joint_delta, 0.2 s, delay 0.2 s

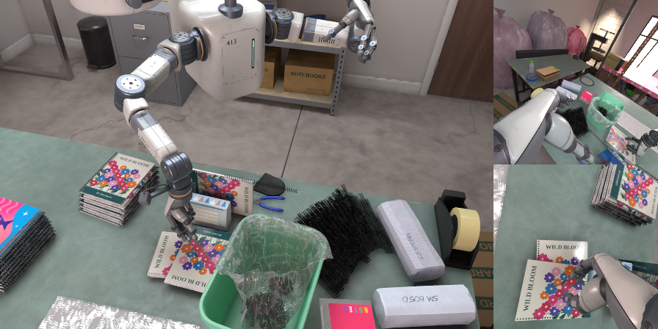R joints 89 58 -107 67 -83 74 -9, 505 -389 93, 57 18 -80, -77 -23 -60, 28, tips 15 26 125, 23 68 126, 7 68 125, -10 40 66, -22 39 60. L joints 76 50 -19 113 84 -92 84, 433 127 483, 13 -79 -60, -98 -18 3, 96, tips 15 12 123, 21 -106 124, 4 -106 125, -13 -107 122, -28 -104 102. Torso joints 552. Camera 1192 -614 977, -64 38 -66, 50 86 0

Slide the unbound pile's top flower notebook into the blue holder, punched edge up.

R530482481532507500715499t500500500i500500500m500501500r500500500l501500500
